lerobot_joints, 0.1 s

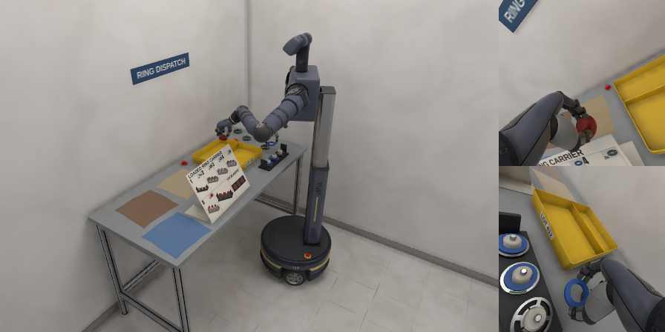R joints 10 69 -92 129 -33 -60 100, 220 -238 90, 1 0 -100, 99 13 0, 51, tips 15 11 124, 25 77 126, 6 77 125, -10 43 56, -22 42 51. L joints 64 60 -79 130 34 -65 63, 489 170 327, 14 -4 -99, -96 25 -14, 20, tips 15 -28 124, 24 -62 126, 6 -65 126, -10 -43 56, -22 -42 51. Torso joints 931. Base. Camera 135 2033 1246, 9 -85 -51, -99 -10 0
{"right_j1.pos": 10.3, "right_j2.pos": 68.7, "right_j3.pos": -91.7, "right_j4.pos": 128.8, "right_j5.pos": -33.2, "right_j6.pos": -60.2, "right_j7.pos": 100.5, "right_grip.pos": 53, "right_thumb_x.pos": 14.5, "right_thumb_y.pos": 10.9, "right_thumb_z.pos": 124.3, "right_index_x.pos": 24.5, "right_index_y.pos": 76.9, "right_index_z.pos": 125.9, "right_middle_x.pos": 6.3, "right_middle_y.pos": 77.1, "right_middle_z.pos": 125.2, "right_ring_x.pos": -10.1, "right_ring_y.pos": 43.0, "right_ring_z.pos": 56.1, "right_little_x.pos": -21.7, "right_little_y.pos": 41.6, "right_little_z.pos": 50.5, "left_j1.pos": 64.4, "left_j2.pos": 59.7, "left_j3.pos": -79.2, "left_j4.pos": 129.8, "left_j5.pos": 33.6, "left_j6.pos": -64.8, "left_j7.pos": 63.4, "left_grip.pos": 21, "left_thumb_x.pos": 15.4, "left_thumb_y.pos": -28.3, "left_thumb_z.pos": 124.3, "left_index_x.pos": 24.0, "left_index_y.pos": -61.6, "left_index_z.pos": 125.7, "left_middle_x.pos": 6.1, "left_middle_y.pos": -64.6, "left_middle_z.pos": 125.5, "left_ring_x.pos": -10.3, "left_ring_y.pos": -43.2, "left_ring_z.pos": 56.0, "left_little_x.pos": -22.1, "left_little_y.pos": -41.6, "left_little_z.pos": 50.7, "t1.pos": 931.1, "forward.pos": 0.0, "left.pos": 0.0, "turn_left.pos": 0.0}

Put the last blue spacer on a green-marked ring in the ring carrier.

{"right_j1.pos": 6.5, "right_j2.pos": 65.1, "right_j3.pos": -95.7, "right_j4.pos": 129.8, "right_j5.pos": -39.5, "right_j6.pos": -66.6, "right_j7.pos": 101.7, "right_grip.pos": 38, "right_thumb_x.pos": 15.4, "right_thumb_y.pos": 23.9, "right_thumb_z.pos": 123.4, "right_index_x.pos": 23.8, "right_index_y.pos": 70.8, "right_index_z.pos": 125.3, "right_middle_x.pos": 6.2, "right_middle_y.pos": 70.1, "right_middle_z.pos": 123.5, "right_ring_x.pos": -10.4, "right_ring_y.pos": 42.5, "right_ring_z.pos": 56.0, "right_little_x.pos": -21.0, "right_little_y.pos": 40.8, "right_little_z.pos": 51.0, "left_j1.pos": 64.3, "left_j2.pos": 59.7, "left_j3.pos": -79.3, "left_j4.pos": 129.7, "left_j5.pos": 33.4, "left_j6.pos": -64.8, "left_j7.pos": 63.5, "left_grip.pos": 5, "left_thumb_x.pos": 15.9, "left_thumb_y.pos": -41.2, "left_thumb_z.pos": 120.6, "left_index_x.pos": 22.8, "left_index_y.pos": -55.8, "left_index_z.pos": 124.1, "left_middle_x.pos": 5.9, "left_middle_y.pos": -58.1, "left_middle_z.pos": 123.3, "left_ring_x.pos": -10.7, "left_ring_y.pos": -42.7, "left_ring_z.pos": 55.7, "left_little_x.pos": -21.7, "left_little_y.pos": -41.6, "left_little_z.pos": 50.6, "t1.pos": 931.9, "forward.pos": 0.0, "left.pos": 0.0, "turn_left.pos": 0.0}
